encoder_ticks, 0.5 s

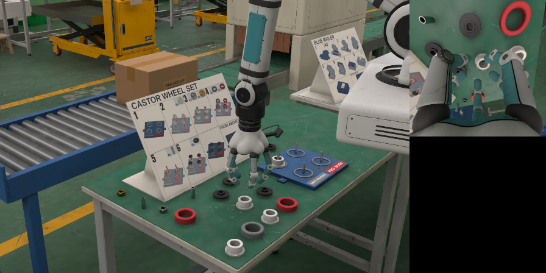R joints 13 52 121 -2 7 -101, 442 -87 79, 0 -1 -100, 0 100 -1, 50, tips 0 -33 146, 32 -11 147, 20 27 147, -19 26 146, -31 -10 146. Torso joints 876. Base. Camera 20 1066 722, 40 -83 -39, -90 -44 1
2194,2644,3420,2022,2128,904,50,0,-33,146,32,-11,147,20,27,147,-19,26,146,-31,-10,146,876,0,0,2048

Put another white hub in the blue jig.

2159,2683,3405,2050,2104,910,50,0,-33,146,32,-10,147,20,28,147,-20,27,146,-31,-10,146,876,0,0,2048
